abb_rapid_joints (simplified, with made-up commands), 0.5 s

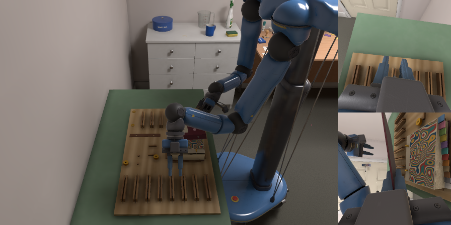R joints -50 -11 114 20 -33 48, 370 190 154, 46 83 -31, 19 -43 -88, 6. L joints 19 17 105 -41 -101 51, 490 505 186, 1 68 -74, 100 -6 -4, 26. Torso joints 688. Base. Camera 525 1143 973, -1 -79 -62, -100 2 0
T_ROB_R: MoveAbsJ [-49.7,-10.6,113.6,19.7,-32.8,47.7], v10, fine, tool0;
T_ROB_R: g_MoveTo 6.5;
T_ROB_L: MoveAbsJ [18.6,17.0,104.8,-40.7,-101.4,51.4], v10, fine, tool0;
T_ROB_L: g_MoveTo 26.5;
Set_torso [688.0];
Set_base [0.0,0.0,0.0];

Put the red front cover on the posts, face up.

T_ROB_R: MoveAbsJ [-58.1,-7.8,100.6,-14.1,-18.2,93.5], v300, fine, tool0;
T_ROB_R: g_MoveTo 0.0;
T_ROB_L: MoveAbsJ [20.5,19.9,102.1,-38.0,-102.1,54.6], v40, fine, tool0;
Set_base [0.0,-0.2,0.0];
